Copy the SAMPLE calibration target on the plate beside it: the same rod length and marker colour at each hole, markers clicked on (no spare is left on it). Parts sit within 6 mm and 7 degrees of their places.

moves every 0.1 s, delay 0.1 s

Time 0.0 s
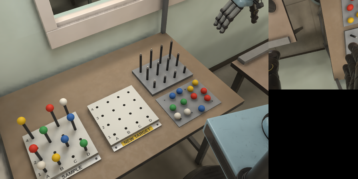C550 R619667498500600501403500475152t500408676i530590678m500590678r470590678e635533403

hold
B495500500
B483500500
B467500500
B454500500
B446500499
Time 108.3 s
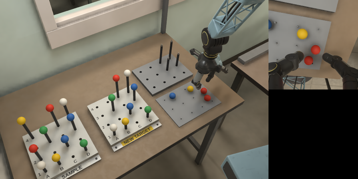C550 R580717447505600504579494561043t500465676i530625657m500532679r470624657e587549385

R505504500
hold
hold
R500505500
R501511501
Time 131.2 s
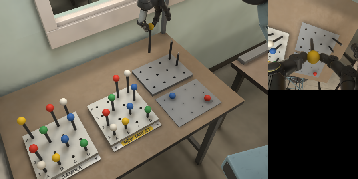C550 R513657482504600505567494574024t500475675i530595676m500523677r470596676e570558385

R463483465499495500500
R462485464499495500500
R461488463500494500500
R461491463500494500500
R461493463499495500500
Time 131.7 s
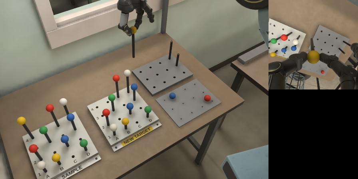C550 R493649463503600505560494580024t500475675i530595676m500523677r470596676e565555375

R461496463499495500500
R460498463500495500500
R460500462500495500500
R460504462500495500500
R461508464500495500500
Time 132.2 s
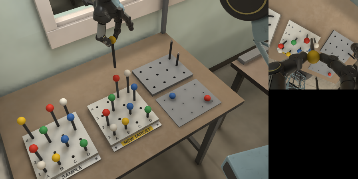C550 R472647443503600505552494585024t500475675i530595676m500523677r470596676e557556367

R462512464500495501500
R465521466500495501500
R469529471500496500500
R479540481500496500500
R490547490499496501500
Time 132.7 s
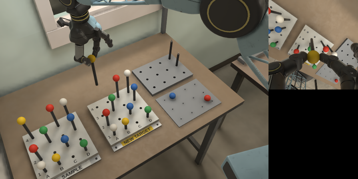C550 R453656425503600506544494589024t500475675i530595676m500523677r470596676e547562361

R499545497499497501500
R501537500500498501500
R501526500
R501516500500499500500
R501507500
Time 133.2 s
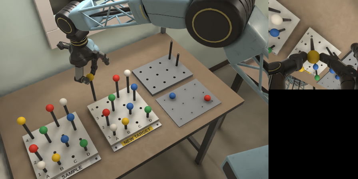C550 R450677423502600505540494592024t500475675i530595676m500523677r470596676e542568363

hold
hold
hold
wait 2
R500505501
R501511502
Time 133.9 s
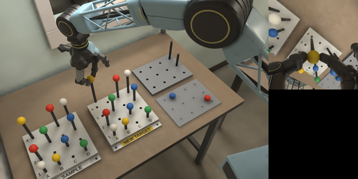C550 R450679423502600505539494592024t500475675i530595676m500523677r470596676e541569363

R501517502
R500519501
R500517500
R500514500
R501510500500500501500
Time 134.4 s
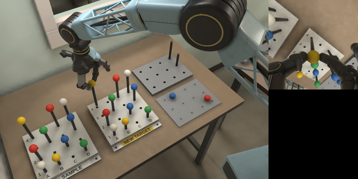C550 R450687423503600505539494592024t500475675i530595676m500523677r470596676e539572364

R501508500
R501507500
R500506500
R500504500
hold
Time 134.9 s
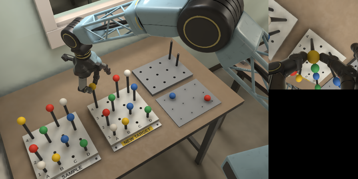C550 R450691423502600505539495592024t500475675i530595676m500523677r470596676e538574365

R501499500
hold
hold
hold
R500504500
R500508500t500515495m500476491r500499500
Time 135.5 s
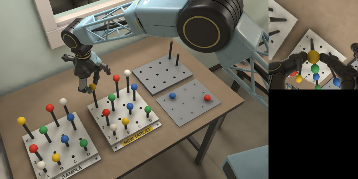C550 R450692423502600505539495592024t500475675i530595676m500523677r470596676e538574365

R500508500t500505499m500492498
R500505500t500499500m500500501r500501500
Rm500501500r500501500
hold
Rt500500499m500500499
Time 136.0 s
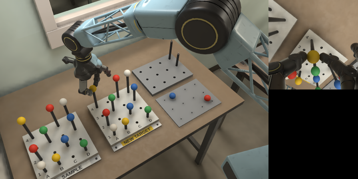C550 R450694423502600505539495592028t500473675i530595676m500525678r470596676e537575365

Rt500497500m500502500
Rt500494500i500510495m500505500r500509495
Rt500493500i500517491m500506500r500517490
R501499500t500496501i500517490r500519488
R501494500i500516489m500502501r500518488
R500486500i500513491
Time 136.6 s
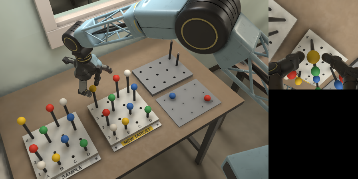C550 R450695423502600505539495592040t500467675i530611667m500531677r470613666e537575365

R501473499i500509493r500507494
R505463497t500498500i500506495m500501500r500503497
R516461491t500495500m500505500r500503497
R528466484t500491500i500503497m500508500r500503497
R538475478t500489500i500505496m500510500
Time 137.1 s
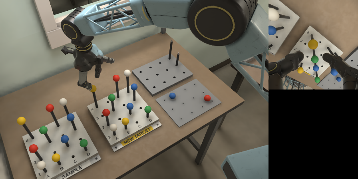C550 R454679421501600505539495592046t500464676i530621660m500534678r470621661e543567362

R542482476t500488500m500511500r500503497
R543487475t500488500m500512500r500503497
R544491474r500503497
R544494474
R543495475r500506494
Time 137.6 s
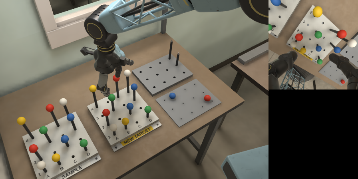C550 R477671408501600505539495592077t500449676i530623658m500549678r470618663e560547352

R538497479
R531498482r500507494
R521499488
R513500493r500504497
R506500497r500503497
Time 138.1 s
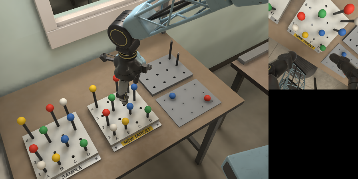C550 R493670399501600505539495592079t500448676i530624658m500550678r470623659e573537345

hold
R500500500
hold
hold
hold
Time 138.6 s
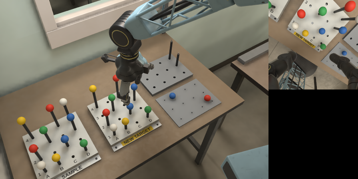C550 R494670398502600505539495592079t500448676i530624658m500550678r470625657e574537345

hold
hold
hold
hold
hold
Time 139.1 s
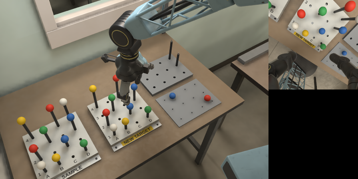C550 R494670398502600505539495592079t500448676i530624658m500550678r470625657e574537345

done
